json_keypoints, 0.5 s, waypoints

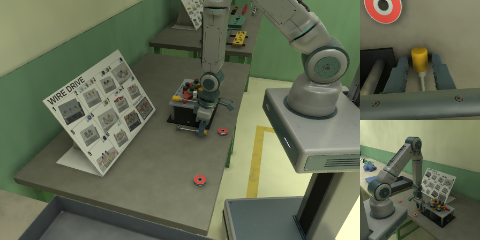R 399 -95 23, 11 -4 -99, 34 94 0, 33. Base. Camera 512 746 677, -3 -81 -58, -100 4 -1
{"arm": {"points": [385.8, -90.3, 141.7, 390.1, -119.8, 22.5, 408.2, -70.0, 22.6]}, "base": [0.0, 0.0, 0.000]}

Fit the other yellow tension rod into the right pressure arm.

{"arm": {"points": [381.8, -89.8, 138.9, 388.4, -119.5, 19.8, 406.5, -69.7, 20.2]}, "base": [0.0, -0.1, 0.000]}
